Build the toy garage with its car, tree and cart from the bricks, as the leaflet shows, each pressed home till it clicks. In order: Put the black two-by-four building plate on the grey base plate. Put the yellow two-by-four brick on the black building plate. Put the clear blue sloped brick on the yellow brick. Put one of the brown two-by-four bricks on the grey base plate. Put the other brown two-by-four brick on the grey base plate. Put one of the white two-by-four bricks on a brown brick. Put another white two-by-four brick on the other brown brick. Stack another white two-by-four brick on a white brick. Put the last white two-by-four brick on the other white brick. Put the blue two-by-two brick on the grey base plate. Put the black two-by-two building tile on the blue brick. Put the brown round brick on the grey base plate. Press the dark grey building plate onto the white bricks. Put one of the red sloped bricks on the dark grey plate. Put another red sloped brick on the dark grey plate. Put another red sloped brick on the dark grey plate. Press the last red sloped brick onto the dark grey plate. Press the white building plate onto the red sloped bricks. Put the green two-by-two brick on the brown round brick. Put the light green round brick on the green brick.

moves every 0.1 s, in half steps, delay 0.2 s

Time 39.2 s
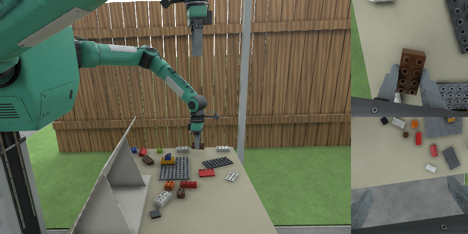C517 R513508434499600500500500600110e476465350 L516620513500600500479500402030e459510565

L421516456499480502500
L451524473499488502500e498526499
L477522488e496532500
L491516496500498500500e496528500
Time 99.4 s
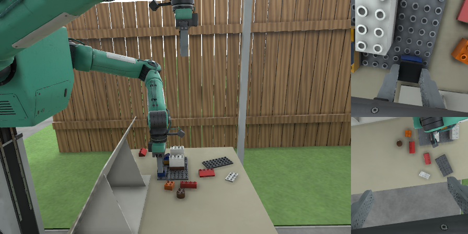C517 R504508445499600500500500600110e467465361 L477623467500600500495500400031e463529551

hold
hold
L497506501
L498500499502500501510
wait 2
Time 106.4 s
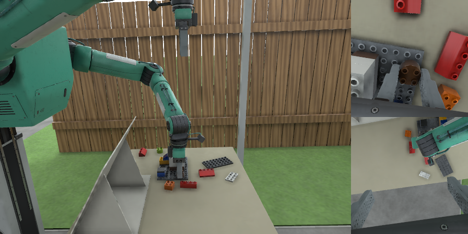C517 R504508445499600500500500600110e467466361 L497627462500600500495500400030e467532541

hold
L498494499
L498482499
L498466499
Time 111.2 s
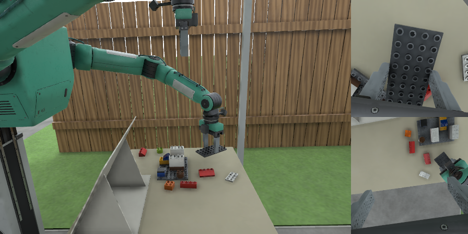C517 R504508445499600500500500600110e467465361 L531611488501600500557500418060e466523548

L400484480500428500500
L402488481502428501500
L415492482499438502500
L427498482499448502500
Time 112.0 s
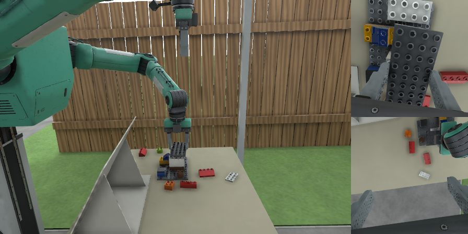C517 R504508445499600500500500600110e467465361 L496607481500600500600500491060e459521562

L498506499e502506494
Le502504494
hold
hold
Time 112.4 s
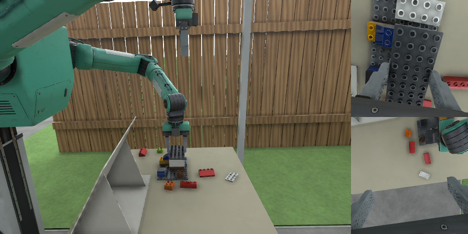C517 R504508445499600500500500600110e467465361 L495610481500600500600500496060e459522561

L499498513
L497498527501500498500
L497498538500500496500
L496500542
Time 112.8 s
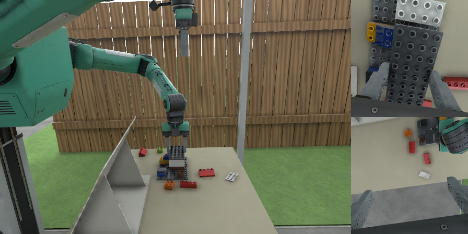C517 R504508445499600500500500600110e467465361 L495610482500600500600500495060e458522562

L496504531
L498508516501500498500
L498510504
L498510499
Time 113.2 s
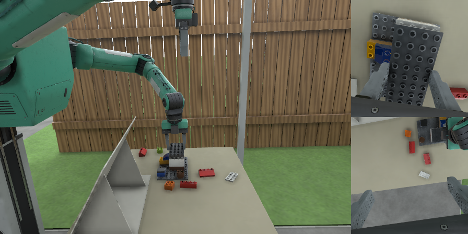C517 R504508445499600500500500600110e467465361 L494611490502600499600498495060e454522568

L499502497
L499496497
L499500497
L498504499
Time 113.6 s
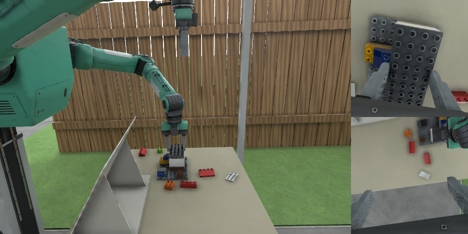C517 R504508445499600500500500600110e467465361 L494613490503600500600497495060e454523568

L498506499
hold
hold
hold
L498502499
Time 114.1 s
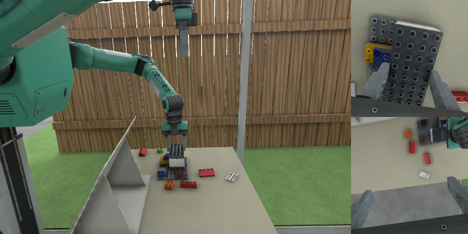C517 R504508445499600500500500600110e467465361 L494613490503600500600497495060e454523568

L498500499500500500510
hold
hold
hold
L497494497
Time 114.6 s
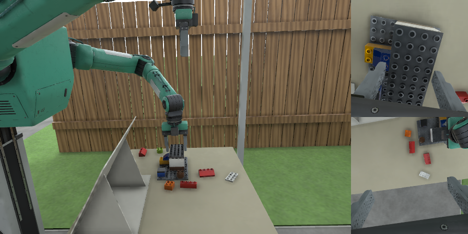C517 R504508445499600500500500600110e467465361 L495613490503600500600497495070e454523568

L497484497
L499476497500500500460
L500482500501500503460
L501492498500500506460
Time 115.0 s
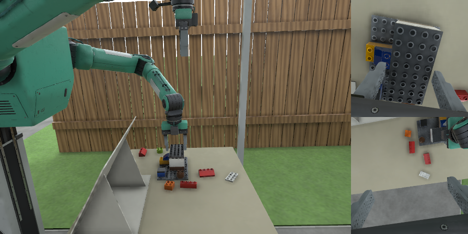C517 R504508445499600500500500600110e467465361 L494611490503600500600497495068e454523568

L501500498500500504463
L498504499
L498506499
L498508499
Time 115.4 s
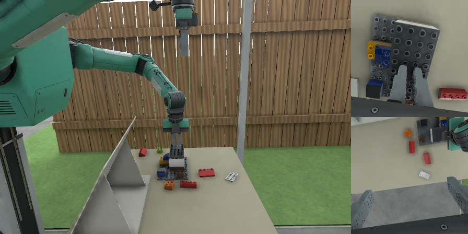C517 R504508445499600500500500600110e467465361 L495610490500600500600500495000e454522568

L496514500
L496522500e502508494
L493528501e503510493
L492536503
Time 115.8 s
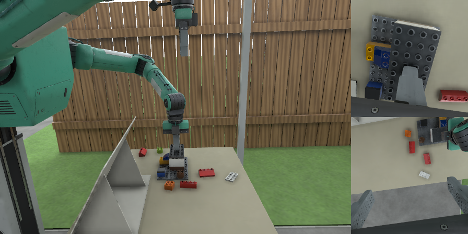C517 R504508445499600500500500600110e467465361 L495611490501600500600499495000e454523567

L491542505
L490546504
hold
hold
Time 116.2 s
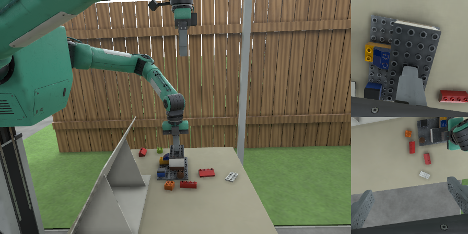C517 R503508445499600500500500600110e467465361 L495612490501600500600499495000e454522567

L493522501
L496500498
L496486498
L499470497
L503460493
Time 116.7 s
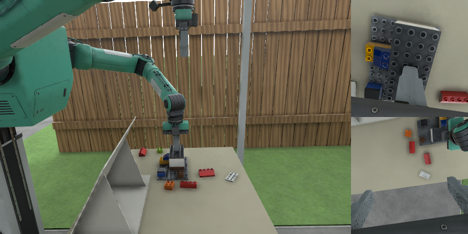C517 R504508445499600500500500600110e467466361 L495612490500600500600500495000e455523567

L516462483500498500500
L541478463500494500500e533492457
L568496446500492500500e545504434
L585516432500490500500e552518411
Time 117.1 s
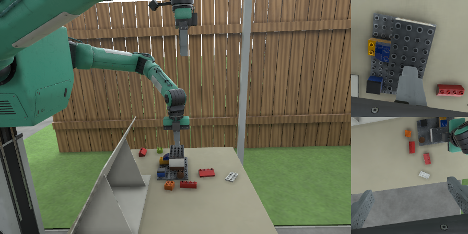C517 R503507445499600500500500600110e467465361 L497605488500600500600500497000e457520564

L590528425500488500540e552526396
L584540429500490500540
L573550440501490498540
L546554463501494498540
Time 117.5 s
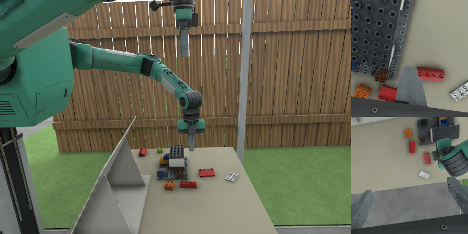C517 R504508445499600500500500600110e467465361 L513608476499600500600501503000e465522550

L523548481501496498540
L506534496
L501518498
L499508502
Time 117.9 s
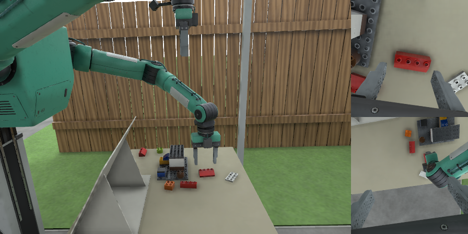C517 R504508445499600500500500600110e467465361 L525620467499600501600501508079e470531534

hold
hold
hold
L499510497
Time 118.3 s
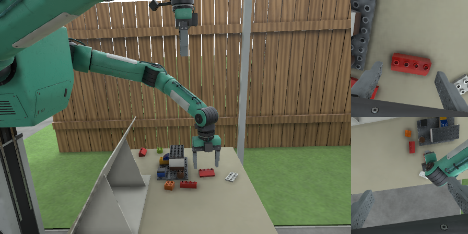C517 R504508445499600500500500600110e467465361 L525622467500600501600500508079e469532534

L502524496498502499500
L500532496
L501528498500500500500
L498520499
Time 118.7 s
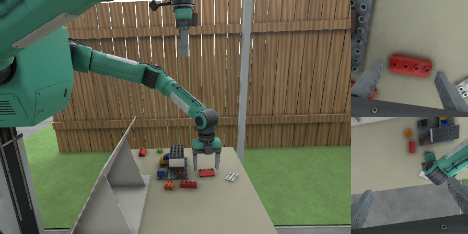C517 R504508445499600500500500600110e467465361 L526626466500600500600500507079e469534532

L497510501500500500460
L497504501500500500460
L497500501501500498460
L498498499501500498490
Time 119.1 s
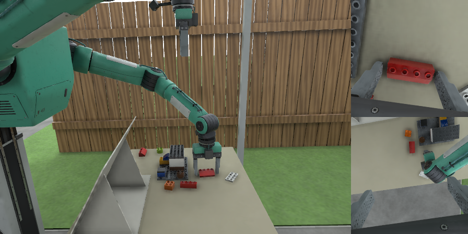C517 R504508445499600500500500600110e467465361 L525629466500600500600500508063e469536531

L498496499500500500490
L498484499500500500490
L498466499e505480504
L494442504500494500500e506466516
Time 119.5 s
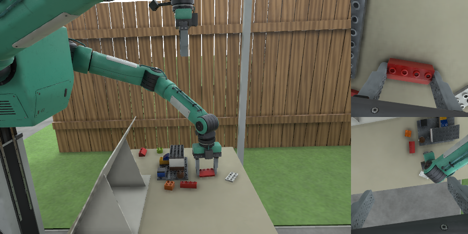C517 R504508445499600500500500600110e467465361 L525629466500600500600500508062e469536531

L488428512500484500500e503462529
L477430525500466500500e496464546
L467438538499450502500
L458452549499436502500
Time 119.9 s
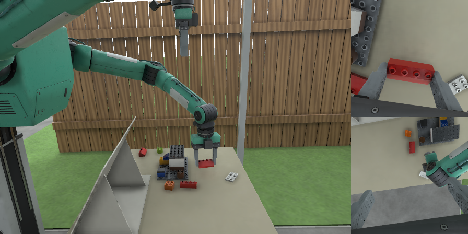C517 R504508445499600500500500600110e467465361 L524617468501600500599499516062e469530536

L452466558500426500500
L449478559500424500500e470486566
L449482559500422500500
L450484557499422502500
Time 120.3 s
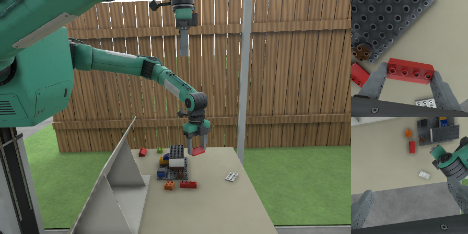C517 R504508445499600500500500600110e467465361 L514608480501600500576500565062e463524554

L449486559499422502500
L453488556500426500500
L456492549502434501500
L467504536502452501500e474502530
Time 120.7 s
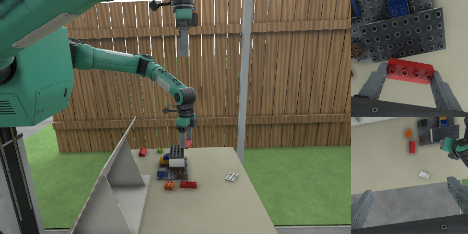C517 R504508445499600500500500600110e467465361 L505605491500600500536500593062e456523565

L479516519500470500500e488504512
L490520509500486500500
L495516502
hold
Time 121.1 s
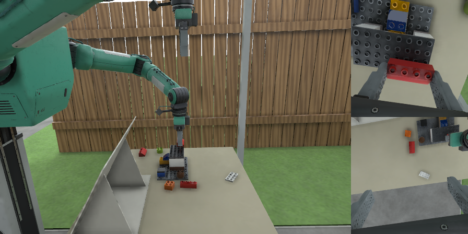C517 R504508445499600500500500600110e467465361 L499608498500600500505500600062e450523572

L499500497500500500500
hold
hold
hold
hold
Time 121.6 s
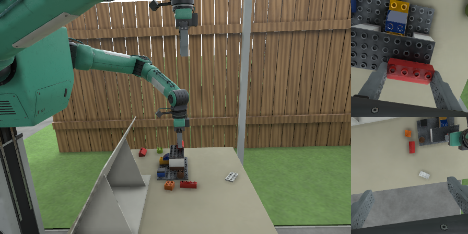C517 R504508445499600500500500600110e467465361 L499609498500600500505500600062e450524572

hold
L499498497
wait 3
L496502498
L496506498500498500500
L496510498
L499508497
L499502497
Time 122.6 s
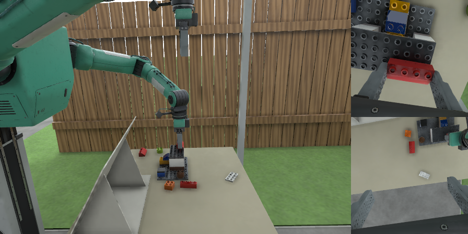C517 R504508445499600500500500600110e467465361 L499610498500600500504500600062e450524572

L499496497
L496504498
L496512500
L493520501
L493526501
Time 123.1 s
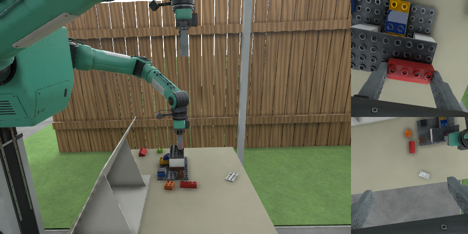C517 R504508445499600500500500600110e467465361 L499611498500600500504500600062e450525572

L493526501
hold
L493520501
hold
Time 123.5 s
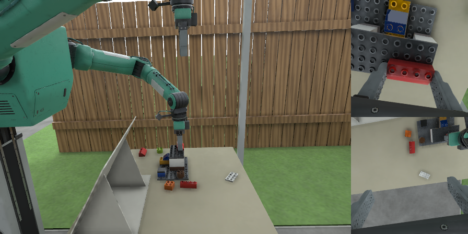C517 R504508445499600500500500600110e467465361 L499612498501600500504500600063e450526572

L493518501
L496510500
L496500498501500503510
hold
L497498497
hold
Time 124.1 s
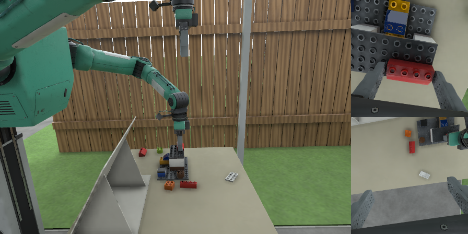C517 R504508445499600500500500600110e467466361 L499612498500600500504500600072e450526571

L496494498
L498482499
L500468500
L499454497
